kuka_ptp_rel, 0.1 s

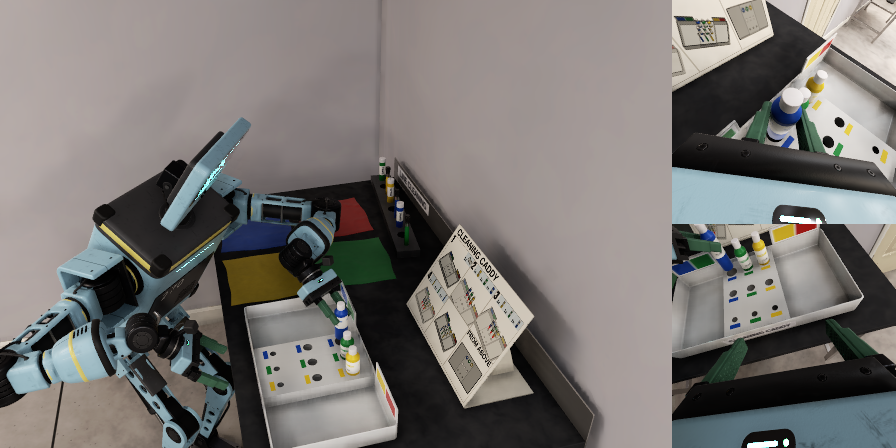R joints 128 87 -83 136 -91 50 -166, 468 -272 153, 61 48 -64, 62 -78 0, 110. L joints 115 29 -78 111 -143 77 -113, 617 45 127, 79 -22 -57, -28 -96 0, 35. Torso joints 341. Base. Camera 1242 -1085 1216, -42 74 -53, 88 48 -2

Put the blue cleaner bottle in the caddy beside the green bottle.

L: PTP_REL {A1 -0.17, A2 0.01, A3 -0.11, A4 0.00, A5 -0.22, A6 -0.11, A7 0.08}
L: GRIP(0.0)
